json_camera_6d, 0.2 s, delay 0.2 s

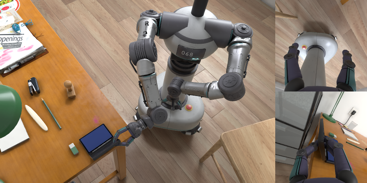R -73 175 842, -82 55 -14, -54 -83 -12, 0, tips 0 -6 96, 8 4 97, -8 4 96. L 157 67 1174, -3 52 86, -98 -16 6, 83, tips 0 50 96, 8 -49 97, -8 -49 97. Camera 1577, 3 -52 -86
{"right": {"position": [-0.073, 0.175, 0.842], "rotation": [0.186, 0.027, -0.982, -0.539, -0.833, -0.124], "gripper": 0.000, "thumb": [0.000, -0.006, 0.096], "index": [0.008, 0.004, 0.097], "middle": [-0.008, 0.004, 0.096]}, "left": {"position": [0.157, 0.067, 1.174], "rotation": [-0.174, 0.841, -0.513, -0.984, -0.165, 0.064], "gripper": 0.083, "thumb": [0.000, 0.050, 0.096], "index": [0.008, -0.049, 0.097], "middle": [-0.008, -0.049, 0.097]}}

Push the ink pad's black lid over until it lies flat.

{"right": {"position": [-0.081, 0.160, 0.841], "rotation": [0.020, -0.230, -0.973, -0.619, -0.767, 0.168], "gripper": 0.000, "thumb": [0.000, 0.013, 0.084], "index": [0.008, -0.012, 0.088], "middle": [-0.008, -0.008, 0.090]}, "left": {"position": [0.157, 0.067, 1.174], "rotation": [-0.174, 0.840, -0.513, -0.984, -0.165, 0.064], "gripper": 0.083, "thumb": [0.000, 0.050, 0.096], "index": [0.008, -0.049, 0.097], "middle": [-0.008, -0.049, 0.097]}}
